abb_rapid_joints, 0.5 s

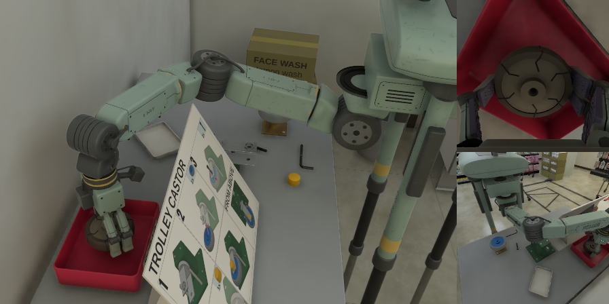R joints 3 103 -87 75 -78 96 -151, 719 345 864, -1 1 -100, -69 73 1, 99. Torso joints 563. Base. Camera 389 998 1653, 11 -77 -63, -99 -16 3
MoveAbsJ [3.4,102.7,-86.7,74.6,-78.0,96.2,-151.2], vmax, fine, tool0;
g_MoveTo 98.8;
Set_torso [562.8];
Set_base [0.0,0.0,0.0];

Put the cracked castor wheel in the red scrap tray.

MoveAbsJ [3.5,100.8,-88.1,75.9,-79.5,94.0,-150.2], vmax, fine, tool0;
g_MoveTo 89.3;
Set_base [-0.1,0.0,0.0];
